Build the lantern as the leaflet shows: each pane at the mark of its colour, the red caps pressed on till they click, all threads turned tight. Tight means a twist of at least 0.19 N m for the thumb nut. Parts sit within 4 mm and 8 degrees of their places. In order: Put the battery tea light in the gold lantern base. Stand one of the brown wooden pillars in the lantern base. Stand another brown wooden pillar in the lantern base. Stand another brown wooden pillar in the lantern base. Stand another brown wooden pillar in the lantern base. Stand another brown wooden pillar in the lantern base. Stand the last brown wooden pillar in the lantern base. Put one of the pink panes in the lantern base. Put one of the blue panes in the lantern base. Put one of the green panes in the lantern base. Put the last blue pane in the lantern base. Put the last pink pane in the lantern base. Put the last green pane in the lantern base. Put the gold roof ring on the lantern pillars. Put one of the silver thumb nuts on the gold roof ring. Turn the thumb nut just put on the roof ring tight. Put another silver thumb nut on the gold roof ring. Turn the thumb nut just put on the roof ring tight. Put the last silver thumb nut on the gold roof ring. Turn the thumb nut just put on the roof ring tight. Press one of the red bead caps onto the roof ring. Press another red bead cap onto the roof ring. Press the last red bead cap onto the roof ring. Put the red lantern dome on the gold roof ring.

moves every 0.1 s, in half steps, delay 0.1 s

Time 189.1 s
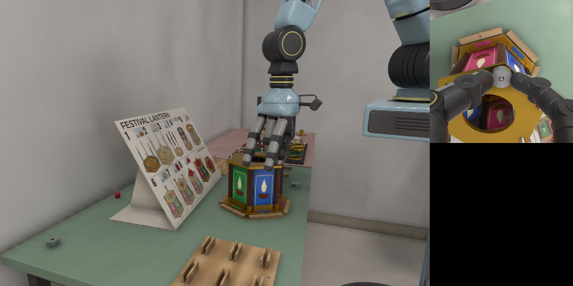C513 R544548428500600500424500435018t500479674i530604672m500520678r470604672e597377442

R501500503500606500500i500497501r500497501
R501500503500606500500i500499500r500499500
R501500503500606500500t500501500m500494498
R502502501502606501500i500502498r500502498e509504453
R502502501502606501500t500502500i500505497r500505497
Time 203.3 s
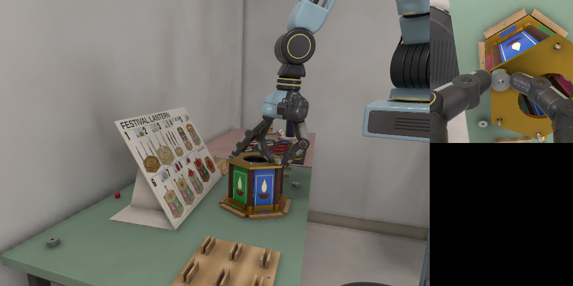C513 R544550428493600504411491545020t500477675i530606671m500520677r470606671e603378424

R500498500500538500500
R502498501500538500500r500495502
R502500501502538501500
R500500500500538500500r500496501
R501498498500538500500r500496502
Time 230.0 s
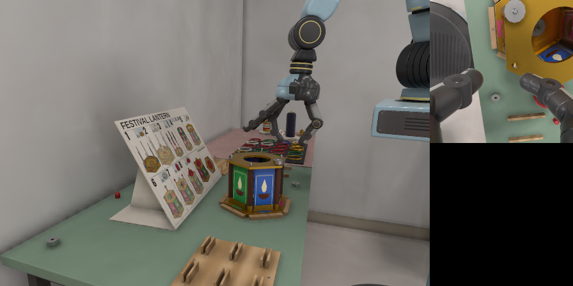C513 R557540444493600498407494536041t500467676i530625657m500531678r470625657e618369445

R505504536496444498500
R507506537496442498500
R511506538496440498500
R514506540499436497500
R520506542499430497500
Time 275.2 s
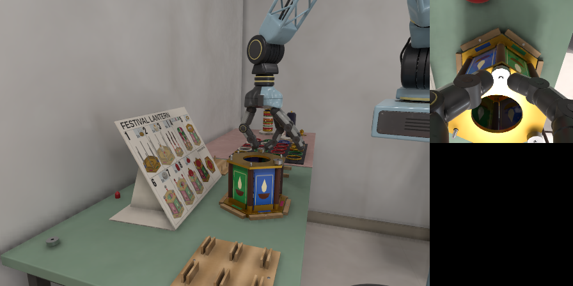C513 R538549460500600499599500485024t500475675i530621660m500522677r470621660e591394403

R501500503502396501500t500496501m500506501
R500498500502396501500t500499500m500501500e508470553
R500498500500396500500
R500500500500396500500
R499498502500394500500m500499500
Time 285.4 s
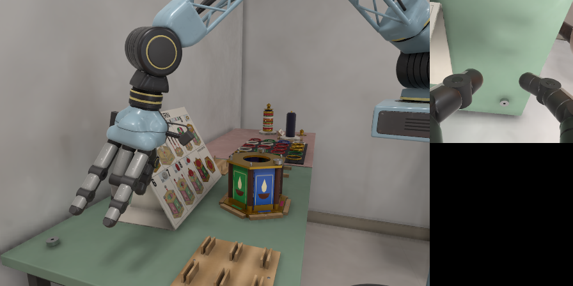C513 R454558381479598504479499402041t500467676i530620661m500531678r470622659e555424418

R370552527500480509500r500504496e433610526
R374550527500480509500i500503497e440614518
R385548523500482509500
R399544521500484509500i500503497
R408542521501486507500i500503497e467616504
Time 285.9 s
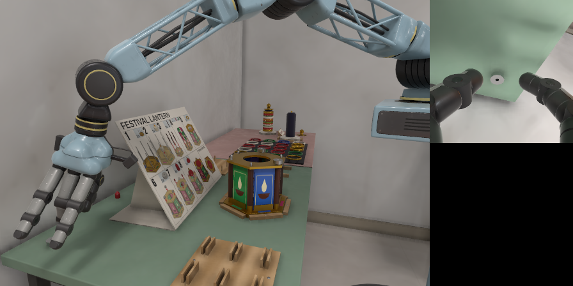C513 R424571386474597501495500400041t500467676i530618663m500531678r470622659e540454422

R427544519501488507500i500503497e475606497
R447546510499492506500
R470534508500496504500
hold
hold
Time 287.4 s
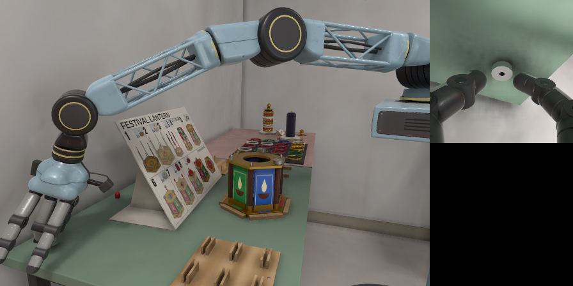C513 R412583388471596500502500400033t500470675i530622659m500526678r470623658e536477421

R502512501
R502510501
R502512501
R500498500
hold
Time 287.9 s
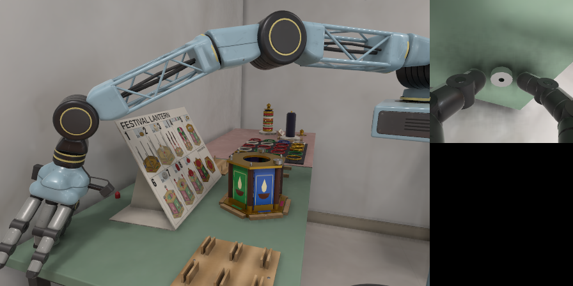C513 R412585388471596500502500400035t500470676i530624657m500528678r470624657e536478421

hold
R502500501
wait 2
Rm500499500
Rt500504500m500496500
Rt500507500m500492500
Rt500510500m500495500
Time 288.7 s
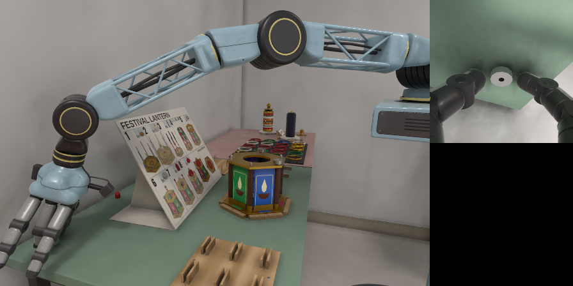C513 R412585388471596500502500400032t500472676i530624657m500526678r470624657e536478421

Rt500504500m500495500
Rt500499500m500498500
Rt500501499i500499501m500494498r500499501
Rt500505498i500494505m500490496r500495505
Rt500508498i500493506m500488496r500493506
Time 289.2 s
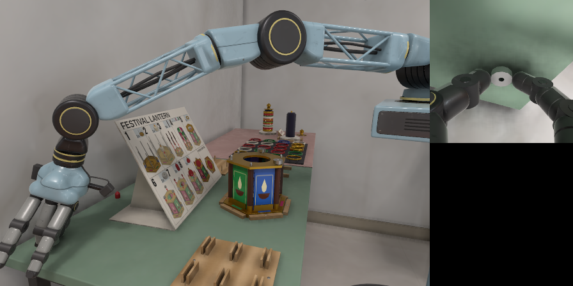C513 R412585388471596500502500400023t500476676i530624657m500521678r470624657e536478421

Ri500492506m500490497r500493506
Ri500492506r500492506
Ri500492506m500490497r500492506
Ri500492505r500492506
Ri500492505r500492505
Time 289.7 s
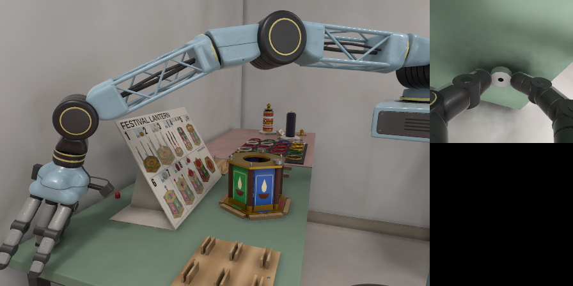C513 R412585388471596500502500400021t500477676i530612667m500520678r470613667e536478421

Ri500492505r500492505
Rt500507497i500492505
R504492500i500492505r500494503
R523470498500498500500i500492504
R544448496t500507498r500496502
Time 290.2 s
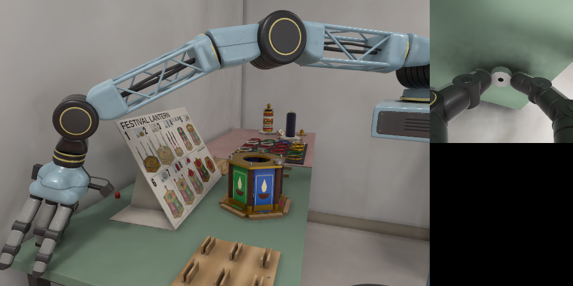C513 R413584388471596500502500400017t500478675i530600674m500518677r470602673e537473421

R565444493499496502500i500497501m500494498r500496502
R581456492500496500500t500504500i500498501m500496499r500496502e530374507
R582466490501496498500t500497503i500529481m500507504r500525482e532392506
R552478493t500497502i500528481m500505503r500526482e521440503
R520492496i500522484m500507503e507482499
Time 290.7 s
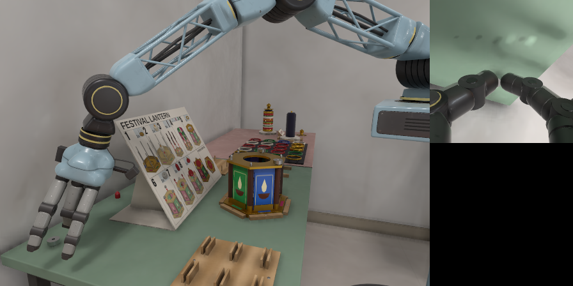C513 R430573386470595499505500400006t500483675i530610668m500512676r470610668e544445422

R500502500499500497500t500498501i500508493e498504499
Rr500503498e497504501
hold
hold
hold
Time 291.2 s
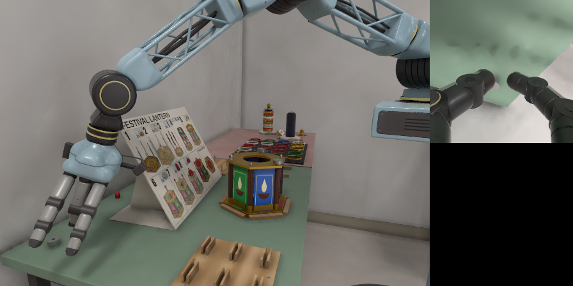C513 R431572386471596498505500400013t500480676i530624657m500517678r470625657e543445422

R476508504t500497500m500504500
R450516507t500494500m500507500
R429530511t500491500m500510500
R424532511500498500500t500489500m500511500
R438524509t500491500
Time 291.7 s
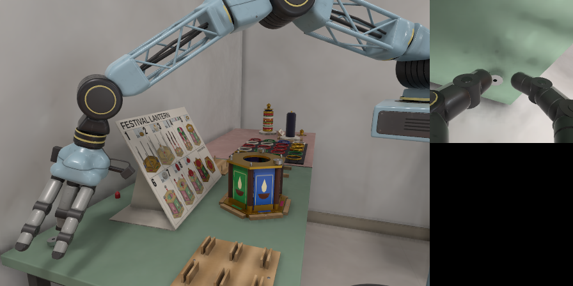C513 R420576387471596498505500400027t500474676i530624657m500524678r470625657e538462424

R455516507
R477508502
hold
hold
hold
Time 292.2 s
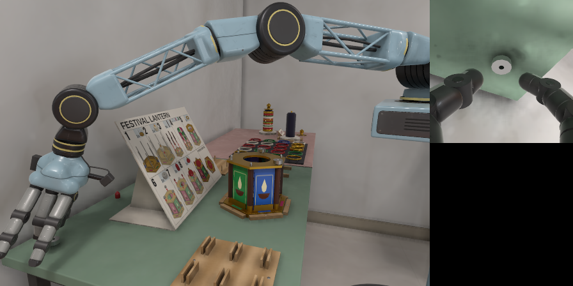C513 R412579388471596498506500400041t500467676i530624657m500531678r470625657e536473424

hold
Rt500502500m500499500
R502504501t500503499m500498499
R502508501t500506499i500497503m500493499r500498502
R502512501t500502500i500501500m500498500r500500499
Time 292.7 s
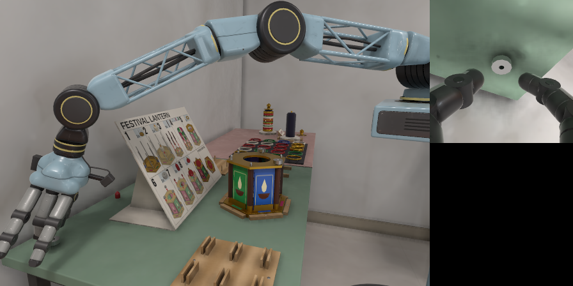C513 R413580388471596498506500400036t500469676i530624657m500528677r470624657e536473424

R502512501t500503500i500499501m500497500r500499500
R502512501t500499500i500501499m500502501r500502498
R502512501t500499500r500503497
R500512500r500503497
R500512500r500505496
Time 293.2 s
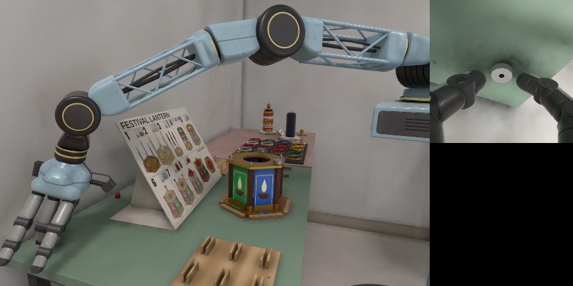C513 R413584388471596498506500400035t500470676i530624657m500528678r470620661e536475424

R500510500r500503497
R500510500
R500500500r500505496
Rr500505496
hold
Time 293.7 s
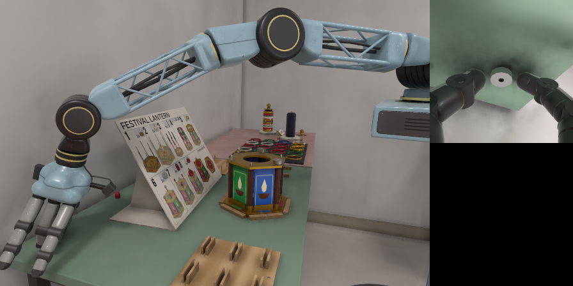C513 R413585388471596498506500400035t500470676i530624657m500528678r470622659e536476423

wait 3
Rt500501500m500499500
Rt500505500m500495500
Rt500508500m500491500
Rt500501500m500499500
Rt500504499i500497502m500495498r500498502
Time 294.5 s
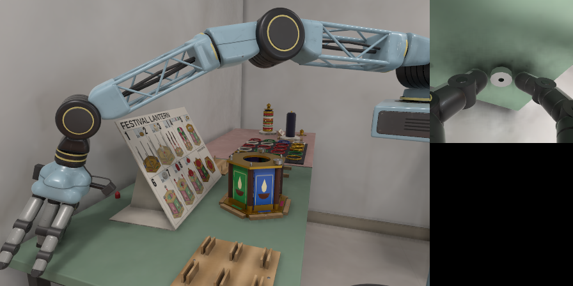C513 R413585388471596498506500400025t500474676i530624657m500523678r470625657e536476423

Rt500503499i500493506m500495498r500494505
Rt500504499i500492506m500494498r500493506
Ri500493506m500495499r500493506
Ri500492506m500497500r500493506
Ri500493505r500495504
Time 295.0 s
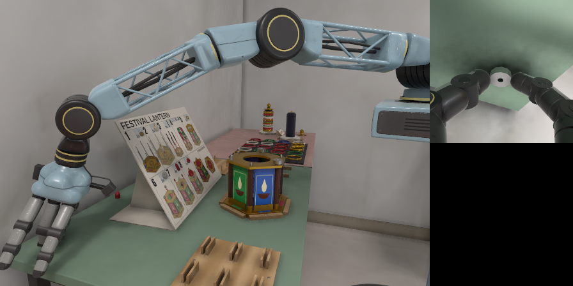C513 R413585388471596498506500400022t500475675i530616664m500521677r470618663e536476423

Ri500493505r500498501
Ri500495503m500496499
Rr500500499
Rr500496502
Rt500501500i500501500m500498500r500498502
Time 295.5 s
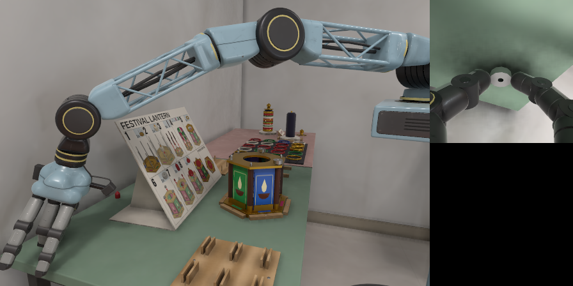C513 R413585388471596498506500400022t500476675i530607670m500521678r470613666e536476423

Rt500501500m500501500r500501500
Rt500499500
Rm500501500
Rt500498500m500501500
Rt500498500m500502500
Rt500497500m500502500
Rt500497500
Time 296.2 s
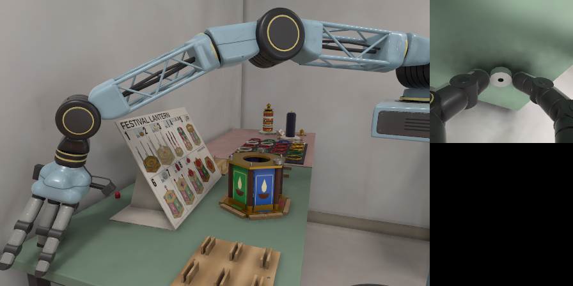C513 R413585388471596498506500400028t500473675i530609670m500524678r470613666e536476423

Rt500497500
hold
R502500501497500501500
R501500503493498501500
R500500500500500500500
hold
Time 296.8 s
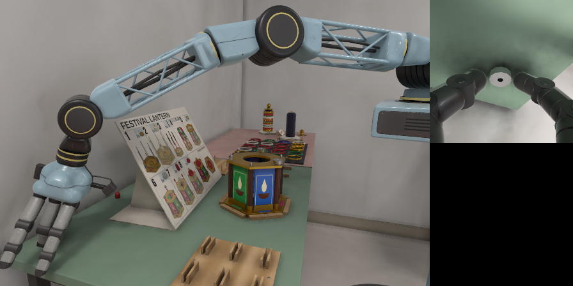C513 R413585389470595496506498400030t500471675i530609670m500524678r470613666e535475425

Rt500501500i500502498m500501500r500502499
Ri500505497m500502500r500503497
Rt500502500
Rm500501500
Rt500500501i500511490m500499500r500510492
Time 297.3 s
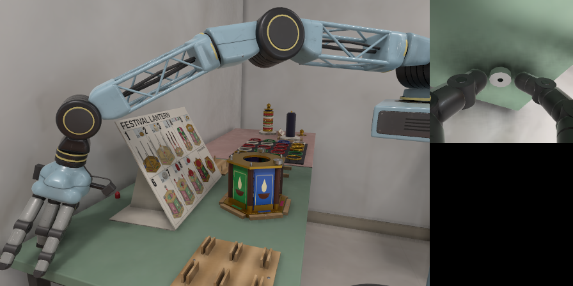C513 R413585388471596498506500400031t500472675i530614666m500526678r470616664e536476424

Rt500503501m500496500
Rt500504500
Rt500504500m500496500
Rt500505500m500496500
Rt500505500m500496500
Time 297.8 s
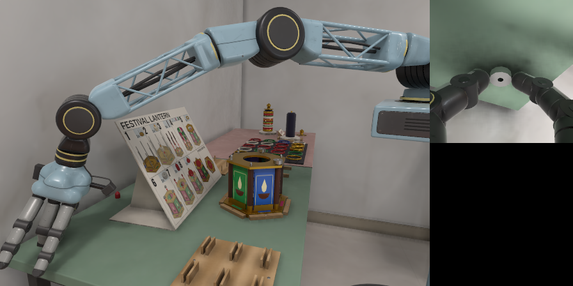C513 R413585388470596498506500400024t500475676i530619662m500522678r470625657e536476424

Rt500501499m500498499r500499500
Rt500504498i500503497m500493497r500497503
Rt500506497i500499501m500489495r500493506
Ri500495504m500489496r500492506
Ri500494504m500492498r500492506
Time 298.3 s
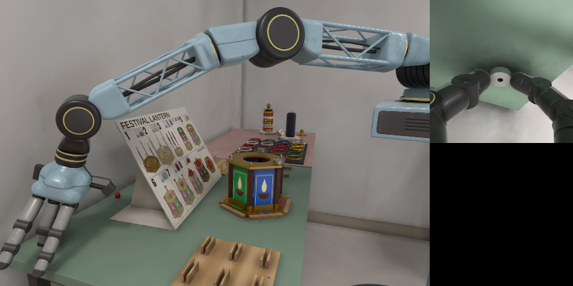C513 R413585388471596498506500400021t500476675i530616664m500520677r470618662e536476423

Rt500503499i500494504m500496499r500492506
Rm500497500r500492505
Ri500496502r500492505
Rm500496499
Rt500502500
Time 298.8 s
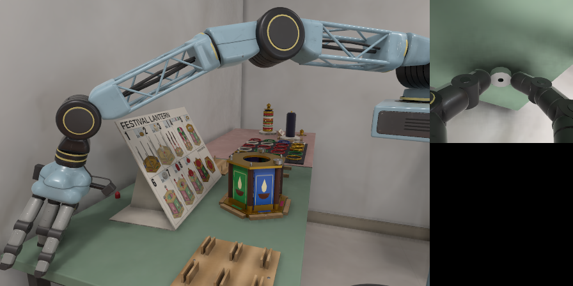C513 R413585388471596498506500400022t500476675i530608669m500521678r470607670e536476424

hold
hold
Rt500501499m500498499
Rt500500499m500499500
Rm500501500
Rt500499500m500501500
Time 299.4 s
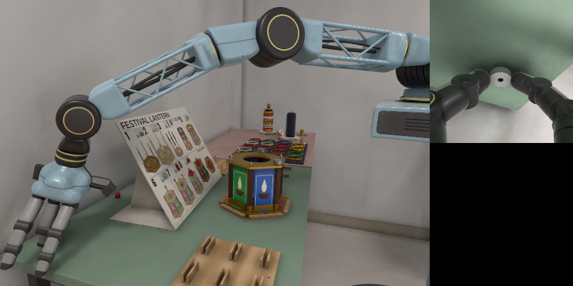C513 R413585388471596498506499400023t500475675i530607670m500521678r470607670e536476424

Rt500499500m500502500
Rt500498500
Rt500496500m500503500
Rm500503500
Rm500503500
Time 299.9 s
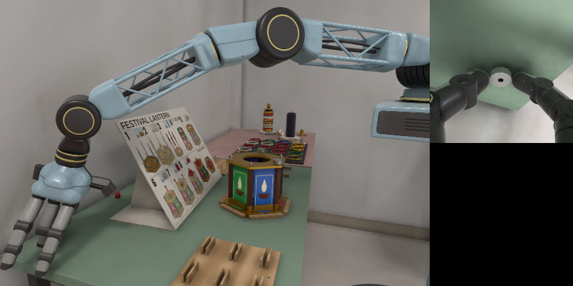C513 R413585388471596498506499400027t500473675i530607670m500523678r470607670e536476424

Rt500498500m500503500
R501500503498500499500
R501498503492498498500t500499501
R501498503489498499500t500500501i500517487r500518487
Rt500501500i500516488m500496499r500517488
R501500498496500500500t500504499i500508495m500491498r500508494
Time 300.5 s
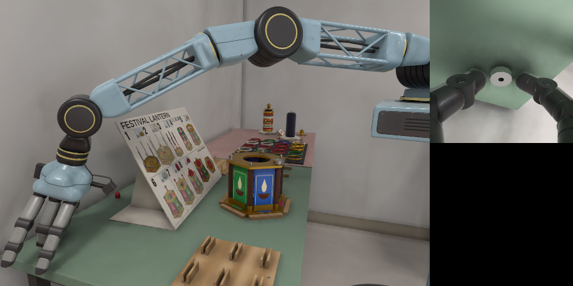C513 R413584389471595493506495400032t500471675i530615664m500527678r470616664e535475427

Rt500506498i500494505m500488496r500493505
Rt500500501i500503498m500503501r500503497
hold
Rt500496502m500510503
R499502502m500504501
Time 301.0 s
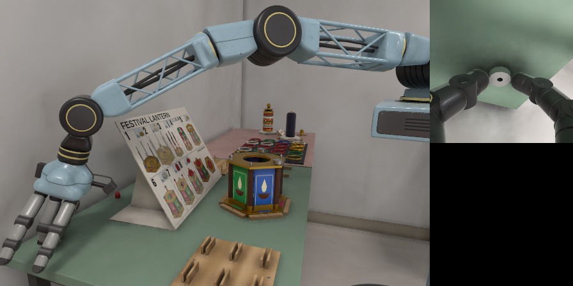C513 R413584388471595492506494400028t500473675i530623659m500524678r470622659e535475427

R501506503i500502498
R501512503t500497501
R500500500t500496501
Ri500503497
R500500500i500503497
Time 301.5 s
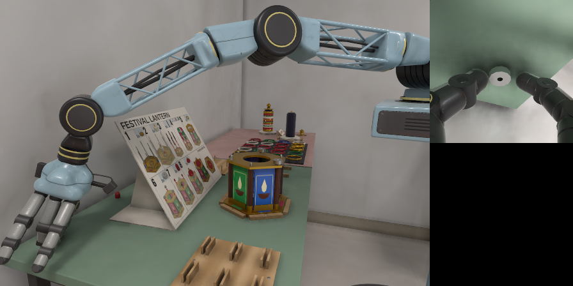C513 R413584388471595492506494400033t500471676i530623659m500527678r470624657e535475427

R501500503t500497501
hold
Rt500498501
R499504502
R499508502
R500500500t500499500
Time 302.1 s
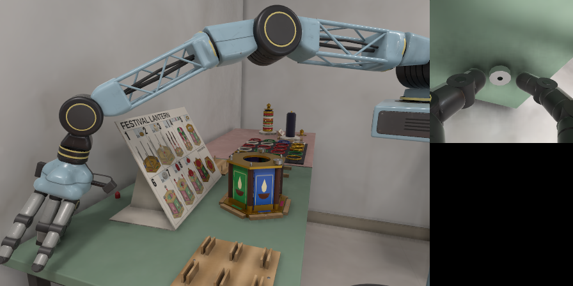C513 R413584388471595492506494400034t500470676i530622659m500527678r470624657e535475427

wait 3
Rt500500501
Rt500501500
hold
R500504500
R502510501
R500500500
hold
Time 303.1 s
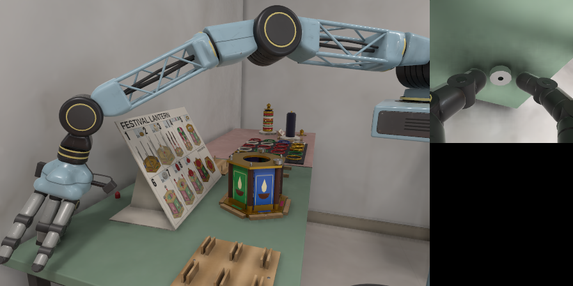C513 R413584389471595492506494400033t500471676i530622659m500527678r470624657e535474427

hold
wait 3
Rt500502500i500502498m500499500
Rt500505500m500495500
R502500501t500506500
Rt500505500i500503497m500495500
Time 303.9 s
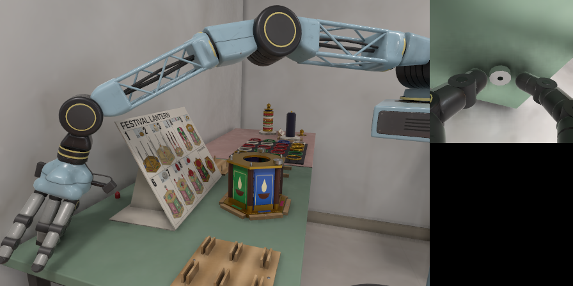C513 R413584388471595492506494400028t500473676i530621660m500525678r470624657e535474427

Rt500505500m500495500
Rt500501500m500499500
Rt500503499i500503498m500495498r500499501
Rt500506497i500499501m500490496r500494505
Rt500508497i500494505m500488496r500493506
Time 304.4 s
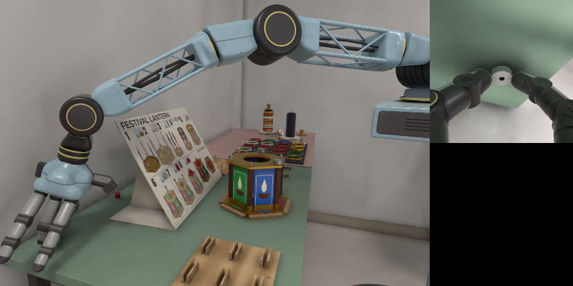C513 R413584388471595492506494400021t500477676i530622660m500521678r470624658e535474427

Rt500506498i500492506m500492497r500492506
Ri500492506m500492498r500492506
Rt500504499i500496503m500495499r500492506
Ri500496503m500495499r500493505
Rt500503499m500494498r500492505
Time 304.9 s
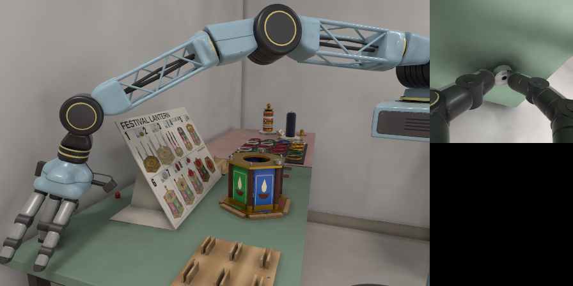C513 R413584388471595492506493400013t500481675i530613667m500517677r470612667e535474427

Rt500504499m500492498r500493504
Ri500497502m500491497r500493504
Rt500505499i500496502m500490497r500492504
Ri500496502r500492504
Rt500503499i500499501m500494498r500497501
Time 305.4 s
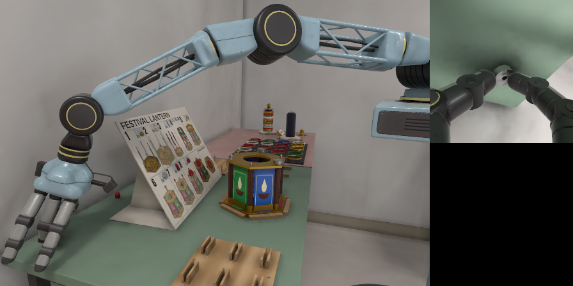C513 R413583388471595492506493400012t500482675i530607670m500517677r470601673e535474427

Rt500500499i500503499m500499500r500504498
Rt500499500m500501500r500506497
Rt500498500i500501499
Ri500501499m500501500
Rt500498500i500503498m500501500
